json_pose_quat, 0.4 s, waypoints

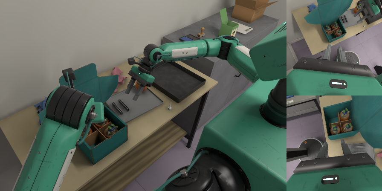R 575 0 253, 1 57 -82, 100 -1 0, 45. L 429 296 433, 47 -33 -82, -56 -83 1, 22. Base. Camera 31 467 906, 52 -52 -68, -68 -74 4
{"right": {"position": [0.575, 0.000, 0.253], "rotation": [0.209, -0.679, -0.670, -0.214], "gripper": 0.045}, "left": {"position": [0.429, 0.296, 0.433], "rotation": [0.093, 0.911, -0.280, 0.289], "gripper": 0.022}, "base": [0.000, 0.000, 0.000]}

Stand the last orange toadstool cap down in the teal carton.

{"right": {"position": [0.652, -0.123, 0.237], "rotation": [0.207, -0.689, -0.660, -0.217], "gripper": 0.048}, "left": {"position": [0.430, 0.296, 0.433], "rotation": [0.092, 0.911, -0.280, 0.289]}}
